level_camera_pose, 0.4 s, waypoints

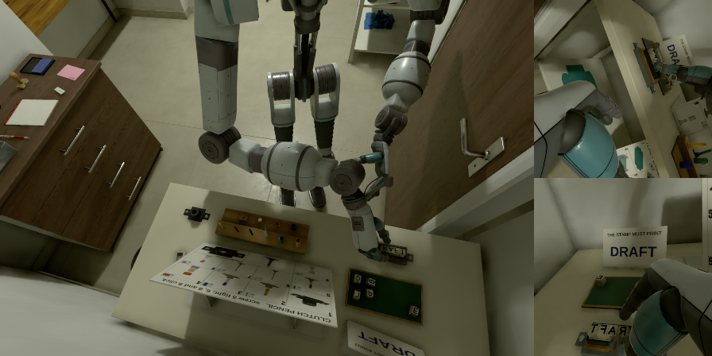R 268 835 180, 61 77 -20, -32 1 -95, 14, tips 22 34 153, 23 82 155, 9 55 88. L 225 876 422, -88 15 -45, -46 -47 75, 119, tips 21 14 152, 30 -130 154, 6 -130 154. Base. Camera 890, -9 89 45, 100 10 0
R567709295561577480468501405014t500500500i500500500m500500500 L556719356412515455454453575119t500500500i500500500m500500500 B500500500

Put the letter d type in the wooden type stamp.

R562704291542590485469499405014t499500500m499500505
